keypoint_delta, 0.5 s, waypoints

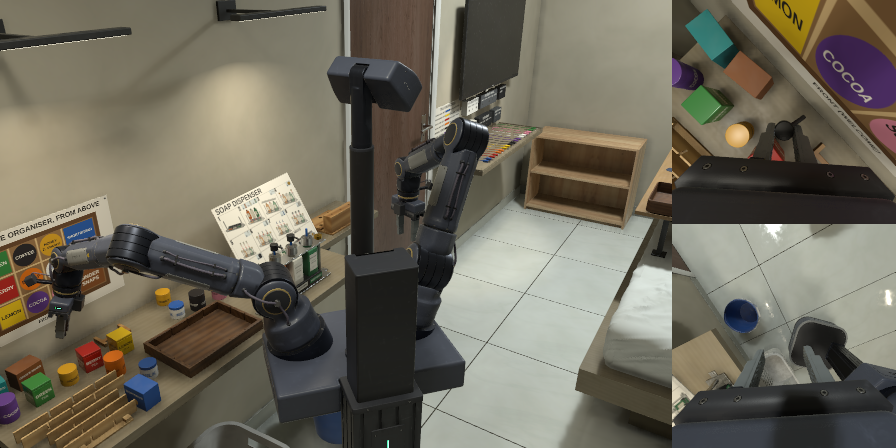R 209 783 1645, 0 100 -1, 56 -1 -83, 55. L -758 876 1280, -28 96 -3, -10 0 99, 24. Base. Camera 982, -1 41 91, 100 2 0

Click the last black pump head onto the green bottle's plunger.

R500500500500500500500500500 L618467566521501510493501562 B500500500
